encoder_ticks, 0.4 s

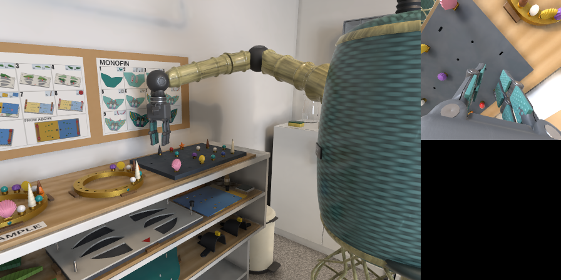R joints 120 54 55 104 105 76 -43, 738 -332 931, 1 1 -100, 100 -7 1, 34. Torso joints 566. Base. Camera 332 661 1162, 19 -96 -21, -98 -20 0
3417,2662,2674,3226,3242,2918,1554,34,566,0,0,2048

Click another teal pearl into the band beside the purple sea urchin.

3457,2740,2635,3280,3217,2930,1921,34,566,0,0,2048
